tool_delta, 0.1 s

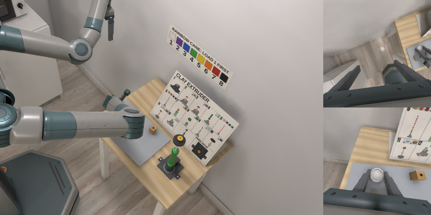R 32 1407 947, 42 82 38, 67 0 -74, 49. L -152 1124 1271, 0 100 0, 52 0 -85, 128. Base. Camera 1434, 11 81 58, 99 -13 0

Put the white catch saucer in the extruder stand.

R510504483500500500495 L500500500500500500500 B500500500
